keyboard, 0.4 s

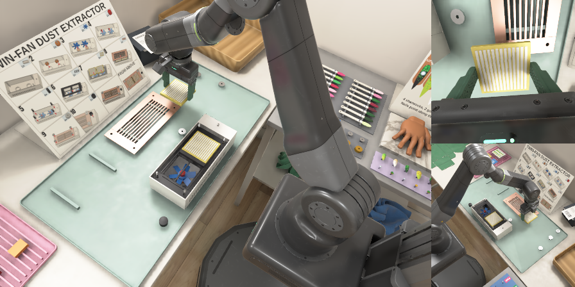R -36 696 689, 0 100 0, -85 -1 52, 83. Base. Camera 790, 10 82 57, 99 -12 0

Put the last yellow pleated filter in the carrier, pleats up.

> d10 r27 s85 x15
